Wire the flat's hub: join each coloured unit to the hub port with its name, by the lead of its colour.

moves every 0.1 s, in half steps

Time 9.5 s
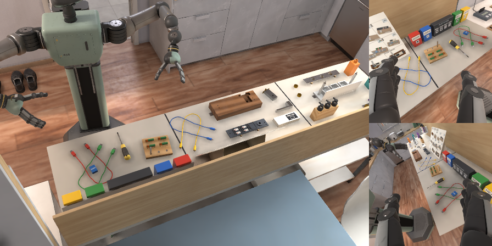C550 R358790496585549521508527404126t500425645i523574647m500574647r477574647e263776546 L498814585493561421403516521126t500576645i523426647m500426647r477426647e481790712

R498498502 L498498502
R498494502 L498494502
R498482502e502482500 L498482502e502482498
R498466502e502468500 L498466502e502468498
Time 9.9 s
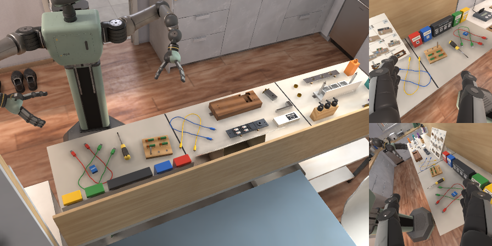C550 R358787496585549521508527404126t500425645i523574647m500574647r477574647e263774546 L498812585493561421403516521126t500576645i523426647m500426647r477426647e481789712

R496454502e504460498 L498454502e503464496
R497452504e506456497 L496452502e505460495
R498456502e504456498 L498454502e502456498
R498458502e502458500 L498456502e502456498
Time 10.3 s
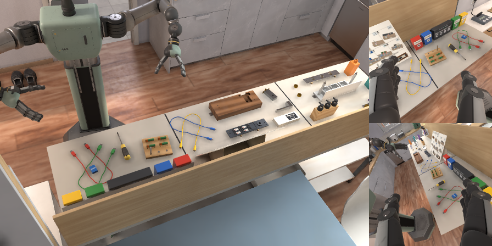C550 R358777496585549521508527404126t500425645i523574647m500574647r477574647e264765546 L498802585493561421403516521126t500576645i523426647m500426647r477426647e481780712

R498462502e502462500 L498460500e504460498
R498466502e502466498 L498466500e502466498
R498464502e502464498 L498464502e502466498
R498466502e500464500 L498466502e502460498
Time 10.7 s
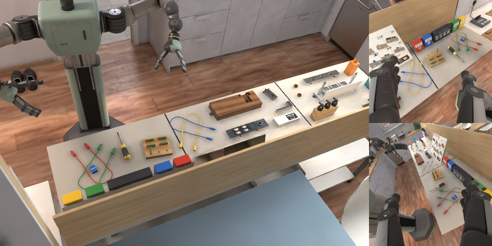C550 R358770496585549521508527404126t500425645i523574647m500574647r477574647e264757546 L498795585493561421403516521126t500576645i523426647m500426647r477426647e481772712

R497476504e498472500 L498476502e500466500
hold
hold
hold
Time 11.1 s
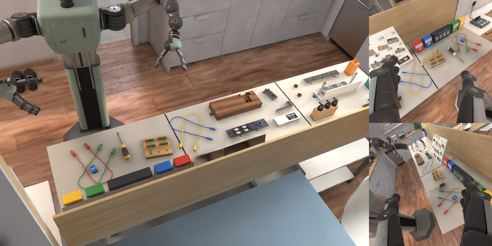C550 R358768496584549521508527404126t500425645i523574647m500574647r477574647e263753546 L498792585493561421403516521126t500576645i523426647m500426647r477426647e481767712

hold
hold
R498498502i500501499r500501499
Ri500508497r500508497
Ri500517492r500517492
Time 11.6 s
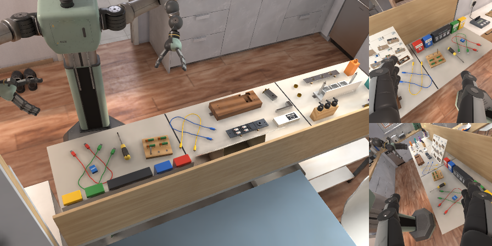C550 R358767496584549521508527404126t500425645i523578645m500574647r477578645e263753546 L498792585493561421403516521126t500576645i523426647m500426647r477426647e481767712

Ri500524486r500524486
Ri500519487r500519487
Ri500513490r500513490
hold
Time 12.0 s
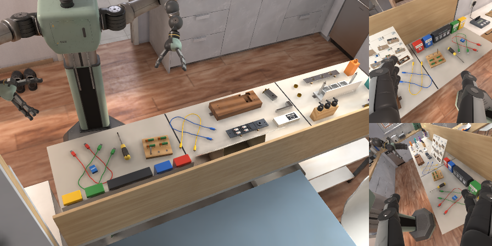C550 R358767496584549521508527404126t500424645i523601631m500574647r477601631e263753546 L498792585493561421403516521126t500576645i523426647m500426647r477426647e481767712

hold
Ri500501499r500501499
Li500499500r500499500
Li500493497r500493497
Li500486493r500486493
Li500482490r500482490
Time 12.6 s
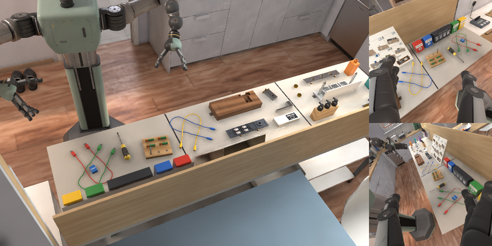C550 R358767496584549521508527404126t500424645i523603629m500574647r477603629e263753546 L498792585493561421403516521126t500576645i523422645m500426647r477422645e481767712

Li500480487r500480487
Li500485489r500485489
Li500490492r500490492
hold
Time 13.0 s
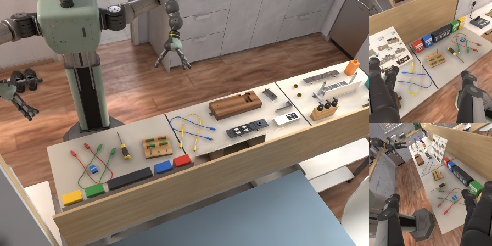C550 R358767496584549521508527404126t500424645i523603629m500574647r477603629e263753546 L498792585493561421403516521126t500576645i523401632m500426647r477401632e481767712

hold
B502502500
B510507498
B522516496
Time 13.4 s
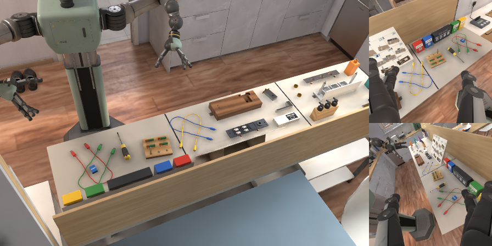C550 R358767496585549521508526404126t500424645i523603629m500574647r477603629e265753545 L499791584493560421404516521126t500576645i523398629m500426647r477398629e483767711

B534525494
B542531492
L513508492 B544532492
B541530493
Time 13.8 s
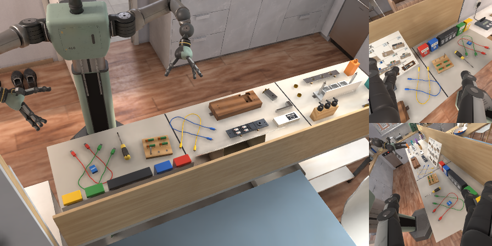C550 R372768481585549519506527404126t500424645i523603629m500574647r477603629e279753534 L515792566491561421404515523126t500576645i523398629m500426647r477398629e500767694

B534525494
B523516496
B509506498
hold
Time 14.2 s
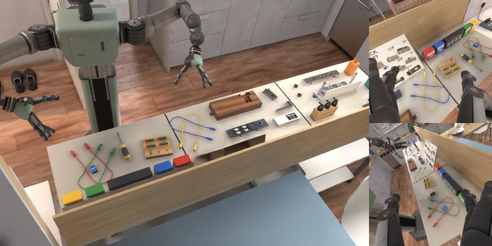C550 R380768472585550518505527404126t500424645i523603629m500574647r477603629e286754527 L524793555489561421404515525126t500576645i523398629m500426647r477398629e510768685

hold
hold
hold
hold
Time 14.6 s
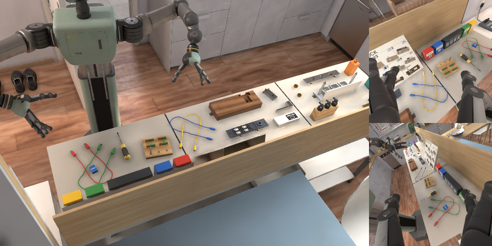C550 R378767474585549518505526404126t500424645i523603629m500574647r477603629e286753527 L521791558490560421404516524126t500576645i523398629m500426647r477398629e510767685

hold
hold
hold
hold
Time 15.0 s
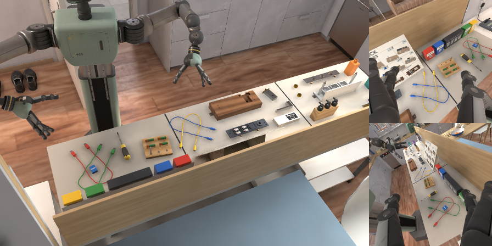C550 R379767473585549518505527404126t500424645i523603629m500574647r477603629e287753527 L523792557490561421404516525126t500576645i523398629m500426647r477398629e510768685

R498488502498498500500t500501500m500499500 L496496500500502498500t500499500m500502500
R502478502496494502500t500505500m500495500e518466498 L497500492500506496500t500495500m500505500
R507476509491488507500t500508500m500492500e522446501 L489512479500520488500t500492500m500508500
R510480515487482508500t500510500m500490500e529438502 L478522467503536475500t500490500m500509500
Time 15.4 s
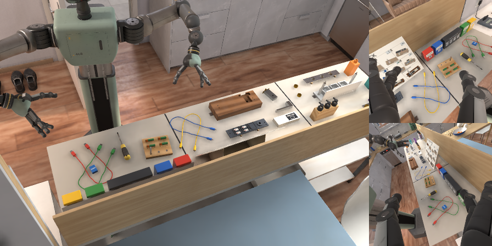C550 R379764474583552520509523403122t500429645i523603629m500568647r477603629e289747527 L521793554487561422407520531122t500571645i523398629m500431647r477398629e512767682

R510494517485480508500t500510500m500490500e527448503 L469530460502546468500t500490500m500510500
R510510517487482508500t500509500m500490500e521460503 L462536454500552466500t500491500m500510500
R508520519489482507500t500507499m500490499e516474502 L460540457498554464500t500493500m500511500
R508526519491484505500t500506499m500489499e512484500 L459540459498554464500t500494500m500511500
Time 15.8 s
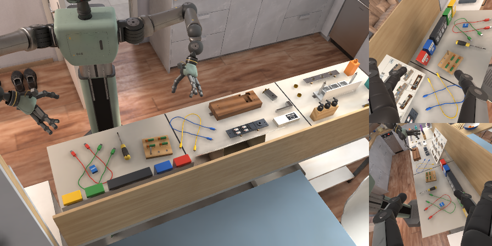C550 R382765477577558525520515403101t500439646i523603629m500557647r477603629e294738528 L515800546476566428429538559101t500561646i523398629m500442647r477398629e521764671

R508530517491486505500t500506500m500489500e512494497 L459538465496554464500t500494499m500511500
R508532519491484505500t500507500m500489500e513498494 L457538465494556465500t500493499m500511500
R508534519492484503500t500508500m500489500e515500492 L458538469494554467500t500493499m500511500
R508534517494486503500t500509500m500489500e511500495 L458538473494554467500t500492500m500512500
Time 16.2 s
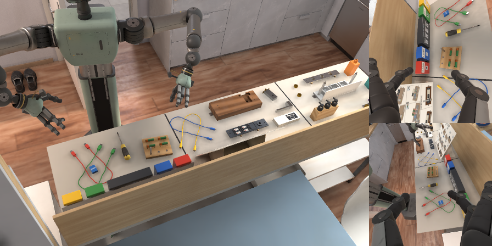C550 R384772480572563530531510406081t500446645i523603629m500544646r477603629e295737527 L506809538466571438471555578081t500554645i523398629m500456647r477398629e528764657

R508534515494488503500t500509500m500488500e511504493 L459538475492554467500t500491500m500512500
R506534517494488503500t500509500m500488500 L457536477490556469500t500491500m500512500
R506536517494488503500t500509500m500488500 L457534481490556469500t500491500m500512500
R506534515494488503500t500509500m500489500 L458534483490556469500t500491500m500511500
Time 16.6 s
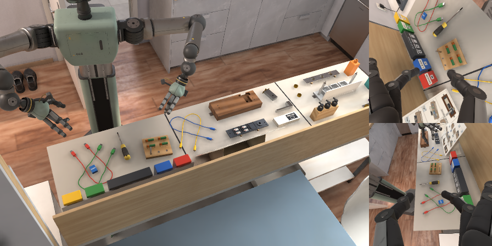C550 R387781484566566535541506409055t500456645i523603629m500529647r477603629e297739526 L496819532460577450525562575055t500544645i523398629m500471647r477398629e532765644

R508536517494486503500t500509500m500495500 L458534483488556471500t500491500m500506500
R508536517494486503500t500510500m500496500 L460532485489558473500t500489500m500504500
R508536515494488503500t500511499 L462532487489558473500t500488500
R506536513496490500500t500512499m500498500 L460532489487558473500t500488500
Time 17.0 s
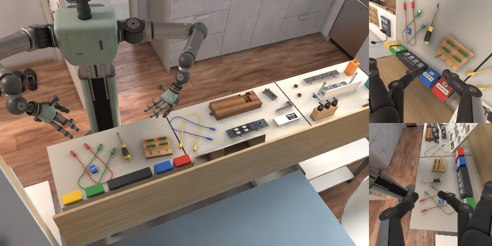C550 R389789487561569538550503414038t500467645i523603629m500522647r477603629e299740524 L487827528457581461565558549037t500533645i523398629m500478647r477398629e534769630

R506536515496490500500t500504499m500494499 L463530493487558475500t500497499m500506498
R504536516496488500500t500513496i500497503m500478491r500497503 L463528493487558475500t500487496i500504503m500522492r500504503
R506534515496488502500t500502500i500499500m500501500r500500499 L463528493487558477500t500497500i500499500m500499500r500499500
R508536515496488502500t500503501m500506502 L463528495487560477500t500498500i500499499m500498501r500499499
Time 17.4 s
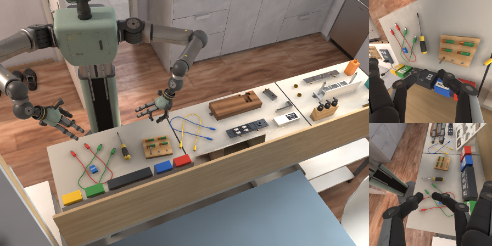C550 R390796489558570541556502417016t500476643i523602630m500510643r477602630e301743522 L480833527457585470586548514016t500524644i523399631m500490643r477399631e534772618

R508536513496490500500t500500502i500501499r500501499 L467528496487560477500t500500501m500489503e493506440
R506536513498490500500i500504496r500504496 L468526498485560480500t500499501
R504536516498490500500i500504496r500504496 L468524498486562482500m500496501
R506536515496490500500t500501500i500504496 L470526500488562481500
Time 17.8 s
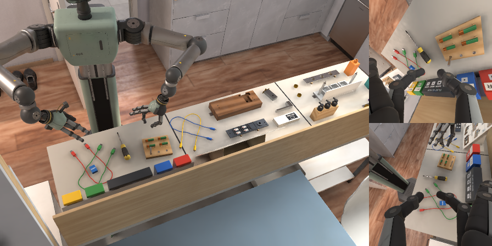C550 R392806492553572545564501423026t500477645i523600632m500520646r477600631e303745521 L473840525460590482587531463025t500523645i523398629m500480646r477398629e532774606

R506536513496488500500i500502498r500502498 L470524500488562483500
R506536513498488500500 L470524500488562483500e485500443
R508536513498490500500 L474522499488560485500e485488445
R506536515498490500500 L474518499488560485500e483478448
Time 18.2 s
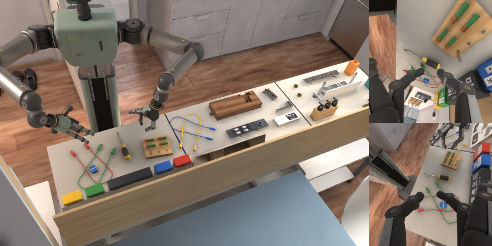C550 R394814495549573548570499429026t500477645i523598633m500520646r477599632e307748519 L467846525465593491563517424025t500523645i523398629m500479646r477398629e529774595

R506536515498490500500i500502498 L474518501488562487500e482478450
R506536513498490500500 L474520503490562487500e479480448
R506538513498490500500 L476520503490562487500e477478448
R506536513498492500500i500502498 L478518501491562489500e478482450
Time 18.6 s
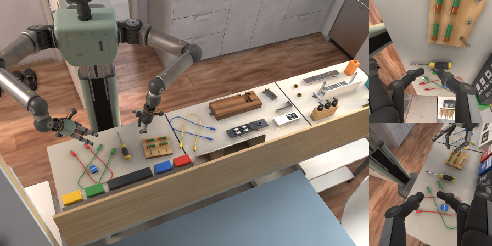C550 R396823497545574550576499435026t500477645i523597634m500520646r477599632e310751517 L462851525472596499522505403025t500523645i523398629m500479646r477398629e525769585

R506536513498492500500 L478516501491562491500e474474453
R506540515498490500500 L478518505493564491500e474478453
R506538513498490500500 L480514502493564491500
R506540513500490500500 L480516502495564491500
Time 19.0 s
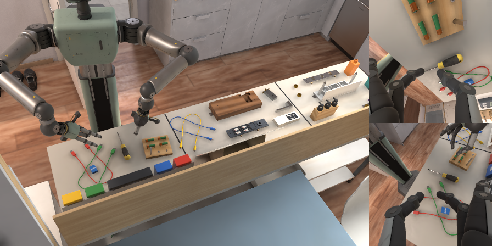C550 R397830500541575552580498439026t500477645i523595635m500520646r477599632e314754516 L458855526479598504480500402025t500523645i523398629m500479646r477398629e519765576

R507536511498490500500 L480512500495562491500e466480454
R506538513498490500500 L482514502495564493500e464470456
R506538515500490498500 L482512502495566493500e460476457
R506540515500492498500 L482512502497564494500
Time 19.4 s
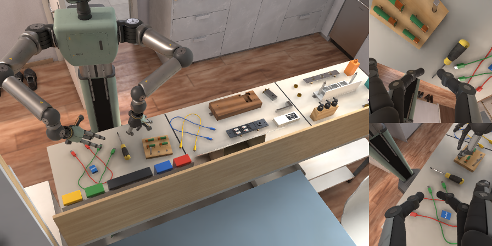C550 R399840502537575555585498447026t500477645i523595635m500520646r477599632e319757514 L454859525489599509431499427025t500523645i523398629m500479646r477398629e512760567

R506544515498492500500 L482512502499564494500
R508542513498490500500 L484510500499564494500
R508542513500490500500 L486510500499564494500
R508544513500490498500 L486508502501564494500
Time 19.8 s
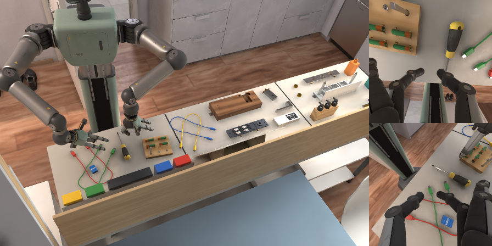C550 R401850505533575558588498453026t500477645i523595635m500520646r477599632e325762513 L451861525499599511405502469025t500523645i523398629m500479646r477398629e504758559

R508548515500490498500 L484508502503564494500
R506550515500490500500 L484508500503564494500e456488467
R508556517500490500500 L484508498503564494500e452488468
R510560517500490498500 L484506498505562495500e454490471
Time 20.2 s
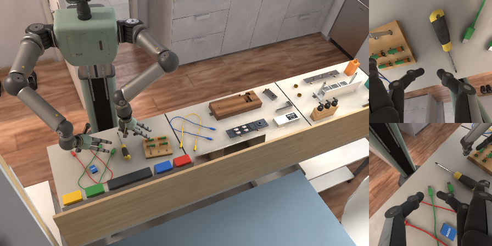C550 R403862508529574560592497460026t500477645i523595635m500520646r477599632e332768513 L448864525510599512402508517025t500523645i523398629m500479646r477398629e494756552

R508566517500492498500 L488506501505552495500e461494477
R506566517 L492506501504540498500e470494484
R506548513 L494504501502522498500e483498490
R501526508498500500500
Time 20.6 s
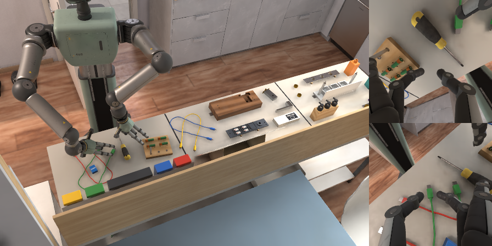C550 R404874511527574562593497464026t500477645i523595635m500520646r477599632e337776513 L446865524515598511411509546025t500523645i523398629m500479646r477398629e488754549

R500510504i500505496 L500498504500502500500
hold
hold
Ri500504496
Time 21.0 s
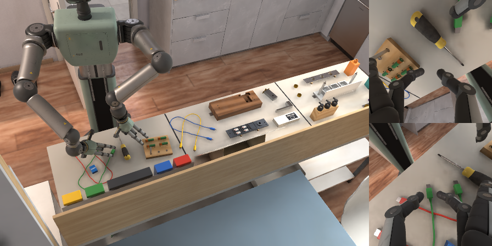C550 R405877511527574561593496464026t500477645i523599632m500520646r477599632e338777513 L446865525516598511412509547025t500523645i523398629m500479646r477398629e488754549

Ri500503497
Ri500503497
R499496504 L498498502
hold
R499496504 L499498504
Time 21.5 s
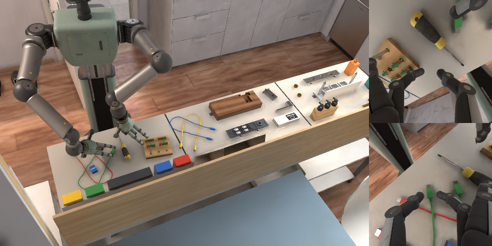C550 R405876511527574561593496464026t500477645i523599632m500520646r477599632e337777513 L446865525516598511412509547025t500523645i523398629m500479646r477398629e488754549

hold
R498498502
hold
R498500502
R500504502500496500500
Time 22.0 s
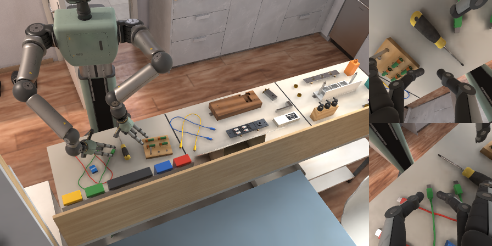C550 R404876511527574561593496464026t500477645i523599632m500520646r477599632e337777513 L446865525516598511412509547025t500523645i523398629m500479646r477398629e488754549

R500508504
R502508504500496500500
R500508502500496500500
R500506504500494500500
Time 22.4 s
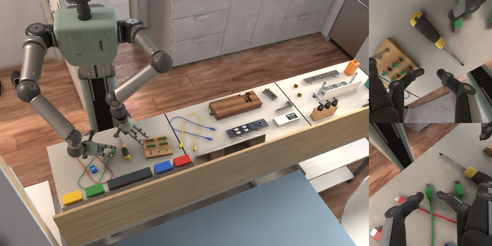C550 R405879511524574562594496467026t500477645i523599632m500520646r477599632e341778514 L446865525516598511412509547025t500523645i523398629m500479646r477398629e488754549

R500508504
R500508502
R499508504
R499508504
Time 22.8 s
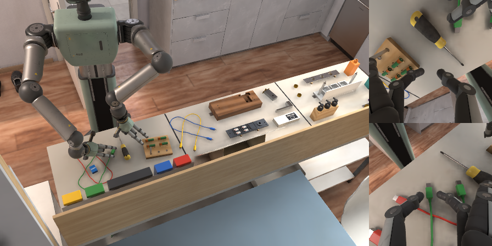C550 R405881511524574563595496469026t500477645i523599632m500520646r477599632e343779514 L446865525516598511412509547025t500523645i523398629m500479646r477398629e488754549

R498508502
R498508502
R498508502
R498508502
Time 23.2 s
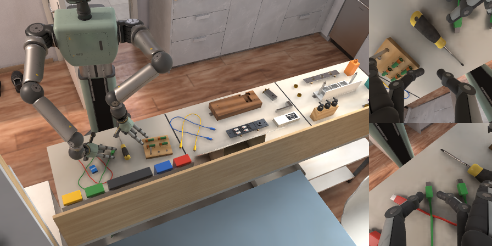C550 R405883511524574563595496469026t500477645i523599632m500520646r477599632e344781514 L446865525516598511412509547025t500523645i523398629m500479646r477398629e488754549

R498508502
R498508502
R498508502
R499510504
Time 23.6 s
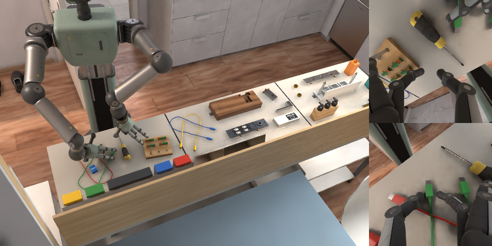C550 R405885511524574563595496469026t500477645i523599632m500520646r477599632e345782515 L446865525516598511412509547025t500523645i523398629m500479646r477398629e488754549

R500510504
R498498502
R500498502
R500498502
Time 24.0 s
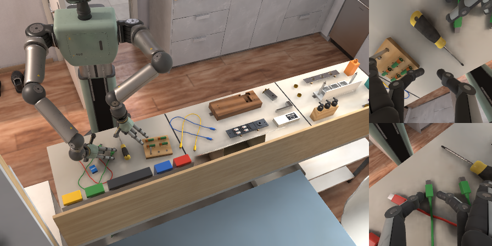C550 R405885511523574563595497469025t500477645i523599632m500520646r477599632e345782515 L446865525516598511412509547025t500523645i523398629m500479646r477398629e488755549

hold
hold
hold
R500498502
Rt500501500m500499500
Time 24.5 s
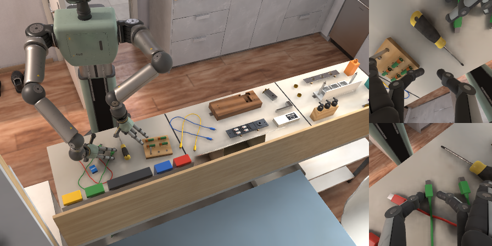C550 R405885511524574563595496469025t500477645i523599632m500520646r477599632e345782515 L446865525516598511412509547025t500523645i523398629m500479646r477398629e488754549

Rt500505500m500495500
R499500504
Rt500505500m500495500
Rt500505500m500495500
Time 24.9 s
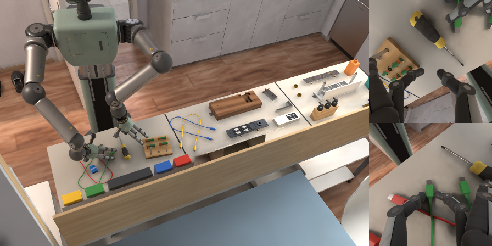C550 R405885511524574563595496469017t500481645i523599632m500516646r477599632e345782515 L446865525516598511412509547025t500523645i523398629m500479646r477398629e488754549

Rt500505500m500495500
Rt500502500m500495500
Rt500503499i500503497m500495498
Rt500507497i500500499m500489495r500499500
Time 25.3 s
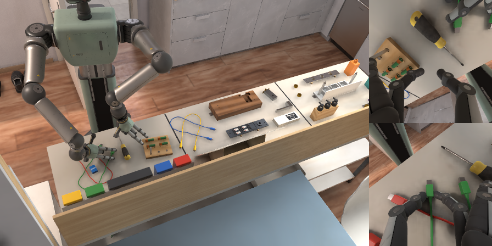C550 R405885511523574563595497469013t500483645i523599632m500513647r477599632e345782515 L446865525516598511412509547025t500523645i523398629m500479646r477398629e488754549

Rt500511495i500496503m500484492r500496503
Ri500495504m500485493r500494504
Rt500511496i500495503m500484493r500496503
Rt500510497i500497502m500486494r500496503
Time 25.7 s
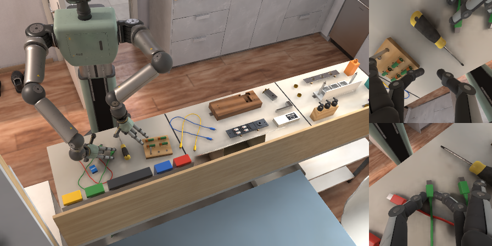C550 R405885511524574562595496469011t500484644i523590640m500512646r477593637e345782515 L446865525516598511412509547025t500523645i523398629m500479646r477398629e488755549

Rt500511496m500484493
Ri500501499r500497502
R497496504t500514494i500503498m500479490 L498496502
R493484505t500524488i500504497m500465479r500499501 L498488498
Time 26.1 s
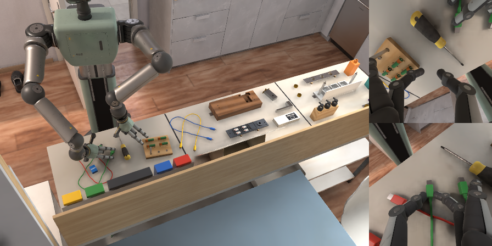C550 R405885511524574562595496469010t500484645i523586642m500512646r477590639e344782515 L446865525516598511412509547025t500523645i523398629m500479646r477398629e488754549

R484470504t500533480m500455465 L493484493500498500500
R460458505t500531482i500503498m500457468r500501500 L479500480500496498500
R433454508t500525486i500501499m500463476r500499501 L467522464498494498500
R408458509t500519491i500499500m500470483r500496502 L452536454498494498500
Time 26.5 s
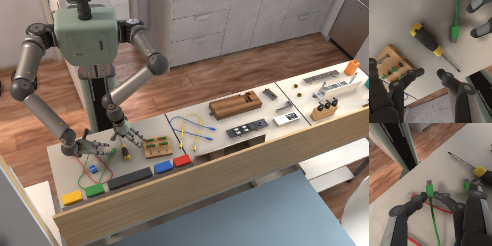C550 R395876512524575562595496468009t500485644i523585642m500512646r477589640e334776513 L442867519516598511411510544025t500523645i523398629m500479646r477398629e483756546

R395470511t500515494i500501500m500476488r500496502 L443538449500494498500
R391482514i500504498 L438528453500492500500
R395492513500498502500r500496502e435474508 L438518459500492502500
R415500513t500516493i500503498r500496502e453486508 L450516470500494502500
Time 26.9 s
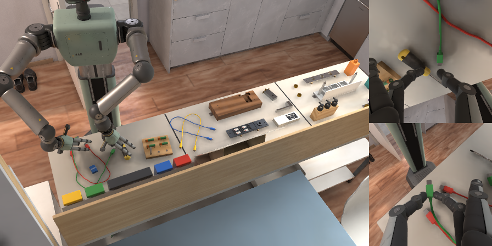C550 R371873515523575562595496469010t500485644i523586642m500512646r477584643e314770515 L428873509515598513408509539025t500523645i523398629m500479646r477398629e468763540

R441506511e467506510 L464518482498496502500
R471510508r500497501e487518506 L483520494
R492506503e504510500 L498516498
Rr500498501 L502508502500500500500
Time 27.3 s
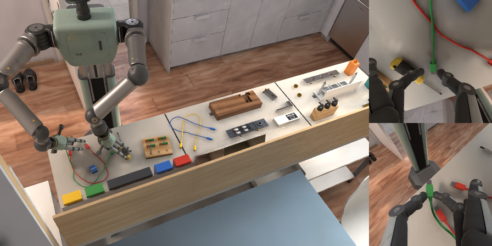C550 R365875515523574563595497469010t500485644i523586642m500512646r477580644e308771516 L424876507515598513408509538025t500523645i523398629m500479646r477398629e462766539

Rr500497501
L500498504
hold
hold
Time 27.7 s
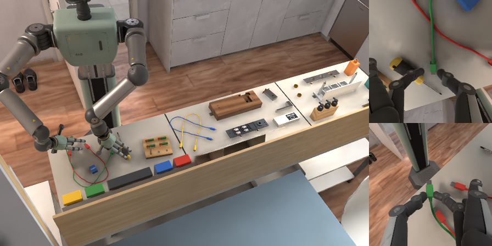C550 R365875516523574563595497469010t500485644i523586642m500512646r477577645e308771516 L424877507515598513408509538025t500523645i523398629m500479646r477398629e461767538

hold
L502500504
R504500503 L504500503
L502498504
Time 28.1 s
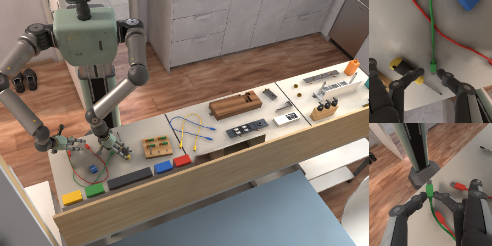C550 R366875516523574563595497469010t500485644i523586642m500512646r477577645e309771516 L424877507515598513408509538025t500523645i523398629m500479646r477398629e462767538

hold
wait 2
L502500504
L500504504
L500508504
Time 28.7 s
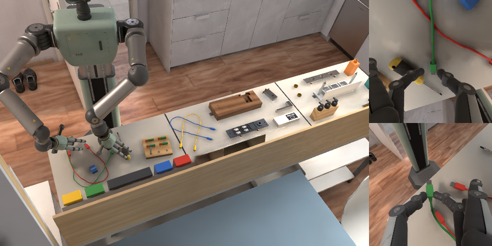C550 R366875516523574563595497469010t500485644i523586642m500512646r477577645e309771516 L424878507515598513408509538025t500523645i523398629m500479646r477398629e462767538

L500508504
L500506504
L499506504
L500506502
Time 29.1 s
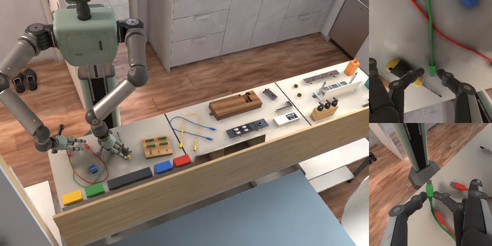C550 R366875516523574563595497469010t500485644i523586642m500512646r477577645e309771516 L424879507515598513408509538025t500523645i523398629m500479646r477398629e461768538

L500508502
L500508504
L502508504
L502508502
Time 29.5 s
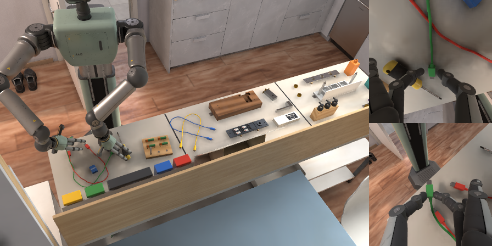C550 R366875516523574563595497469010t500485644i523586642m500512646r477577645e309771516 L424881507515598513408509538025t500523645i523398629m500479646r477398629e461770538

L502510504
L502510504
L502508502
L500508502
